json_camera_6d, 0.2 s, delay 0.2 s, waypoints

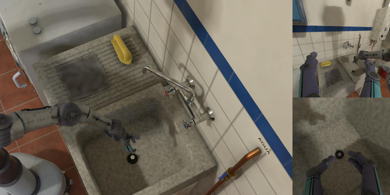R -55 205 1593, 41 48 77, -6 86 -51, 26, tips 0 -19 96, 8 18 97, -8 18 97. L -622 -234 1211, 99 5 11, 0 93 -36, 83, tips 0 50 96, 8 -49 97, -8 -49 97. Camera 1738, 5 -42 -91
{"right": {"position": [-0.055, 0.205, 1.593], "rotation": [0.910, -0.163, -0.381, -0.057, 0.861, -0.505], "gripper": 0.026, "thumb": [0.000, -0.019, 0.096], "index": [0.008, 0.018, 0.097], "middle": [-0.008, 0.018, 0.097]}, "left": {"position": [-0.622, -0.234, 1.211], "rotation": [0.116, -0.356, -0.927, -0.004, 0.933, -0.359], "gripper": 0.083, "thumb": [0.000, 0.050, 0.096], "index": [0.008, -0.049, 0.097], "middle": [-0.008, -0.049, 0.097]}}

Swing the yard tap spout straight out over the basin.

{"right": {"position": [-0.055, 0.203, 1.587], "rotation": [0.913, -0.156, -0.377, -0.058, 0.865, -0.498], "gripper": 0.026, "thumb": [0.000, -0.019, 0.096], "index": [0.008, 0.018, 0.097], "middle": [-0.008, 0.018, 0.097]}, "left": {"position": [-0.622, -0.237, 1.205], "rotation": [0.116, -0.357, -0.927, -0.004, 0.933, -0.360], "gripper": 0.083, "thumb": [0.000, 0.050, 0.096], "index": [0.008, -0.049, 0.097], "middle": [-0.008, -0.049, 0.097]}}
